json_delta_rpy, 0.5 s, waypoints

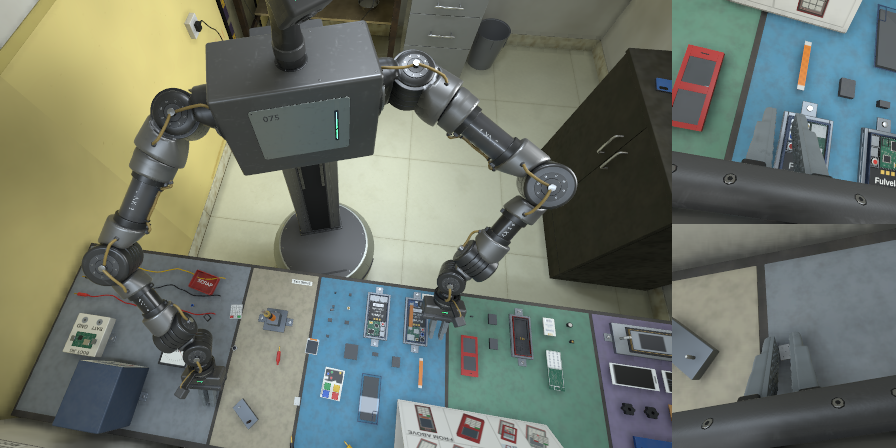R 654 -410 16, 65 -15 -74, -23 -97 -1, 13. L 594 280 85, 59 -19 -79, -31 -95 0, 17. Base. Camera 644 2 1113, -40 5 -91, 17 98 -3

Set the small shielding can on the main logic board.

{"right": {"position": {"x": 4.4, "y": 20.2, "z": 30.0}, "rotation": {"roll": 0.0, "pitch": 0.0, "yaw": 7.2}, "grip": 0.10}, "left": {"rotation": {"roll": 0.0, "pitch": -0.1, "yaw": 0.0}}}
